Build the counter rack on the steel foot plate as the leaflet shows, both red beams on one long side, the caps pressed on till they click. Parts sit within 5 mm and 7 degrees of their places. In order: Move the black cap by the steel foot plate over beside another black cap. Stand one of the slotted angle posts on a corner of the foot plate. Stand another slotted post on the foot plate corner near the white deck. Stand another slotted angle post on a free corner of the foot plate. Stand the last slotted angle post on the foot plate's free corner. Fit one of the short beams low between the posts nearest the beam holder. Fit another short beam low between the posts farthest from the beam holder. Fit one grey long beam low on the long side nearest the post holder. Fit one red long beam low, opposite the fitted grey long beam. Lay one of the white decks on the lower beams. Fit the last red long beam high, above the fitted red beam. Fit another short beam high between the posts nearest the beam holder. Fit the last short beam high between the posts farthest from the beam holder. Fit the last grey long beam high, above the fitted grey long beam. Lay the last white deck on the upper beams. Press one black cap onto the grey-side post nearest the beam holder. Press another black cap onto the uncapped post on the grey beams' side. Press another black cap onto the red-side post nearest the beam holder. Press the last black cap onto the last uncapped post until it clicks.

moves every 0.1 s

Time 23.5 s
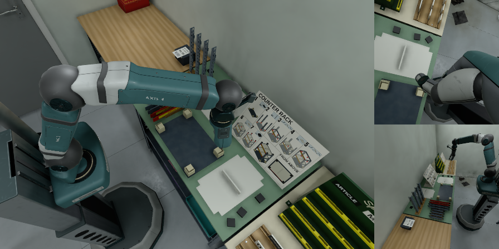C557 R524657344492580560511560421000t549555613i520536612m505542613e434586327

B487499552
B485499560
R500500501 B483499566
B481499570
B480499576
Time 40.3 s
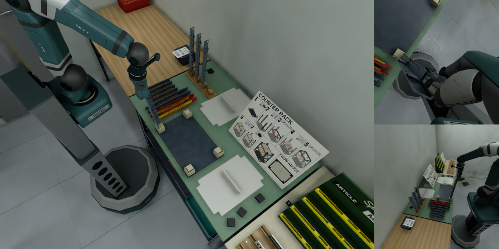C557 R446674406460571559519569430000t538558614i521544617m505541612e380577412

hold
hold
hold
R499499498
R498500497
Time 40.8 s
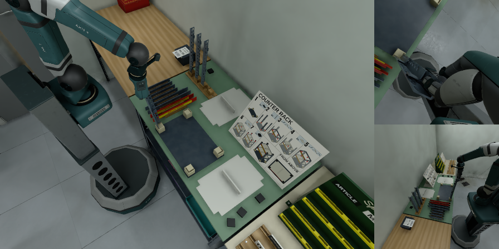C557 R446674406460571559519569430000t538558614i521544617m505541612e380577412

hold
R499499498
R499499498
hold
hold
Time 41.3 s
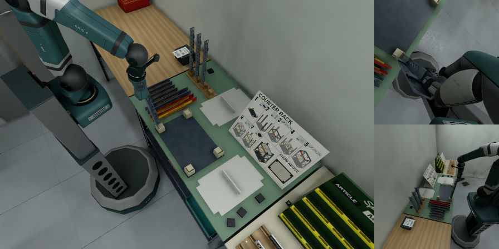C557 R445674405461571559519569430000t538558614i521544617m505541612e379577412

hold
R500500499500499500500
R500501499
R500502499500499499500
R500504499500499499500
